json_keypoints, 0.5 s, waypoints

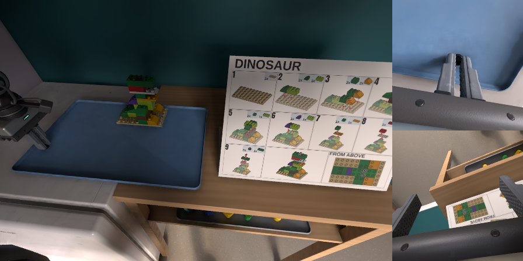R 267 -303 233, 0 0 -100, 0 100 0, 110. L 333 552 23, 0 0 -100, -99 -16 0, 8. Base. Head 15 46. Camera 118 21 433, 67 18 -72, 26 -97 0
{"right": {"points": [267.2, -302.5, 352.6, 267.2, -367.5, 232.6, 267.4, -237.5, 232.6]}, "left": {"points": [332.9, 552.0, 142.6, 319.0, 550.1, 22.6, 347.0, 554.5, 22.6]}, "base": [0.0, 0.0, 0.000], "head": [0.260, 0.801]}

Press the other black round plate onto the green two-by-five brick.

{"left": {"points": [343.2, 541.3, 171.4, 333.5, 539.3, 51.4, 353.0, 543.8, 51.4]}, "base": [0.1, 0.0, 0.000]}
